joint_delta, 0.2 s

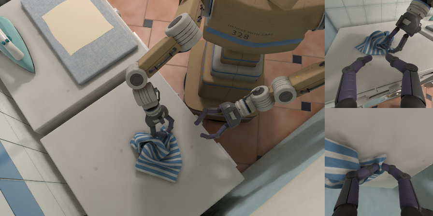R joints 136 -2 134 77 71 21 66, 553 -311 867, 34 34 -88, -74 67 -3, 1, tips 0 -8 142, 0 10 143. L joints 128 -7 -125 80 -2 -8 -134, 534 -184 946, 48 -79 -38, -86 -52 0, 31, tips 0 24 146, 0 -24 146. Torso joints 296. Camera 770 -275 1993, -27 -5 -96, -14 99 -2

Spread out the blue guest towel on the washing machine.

R540450470610518479457499t500517492i500474486 L501501500502500499500501t500500500i500500500
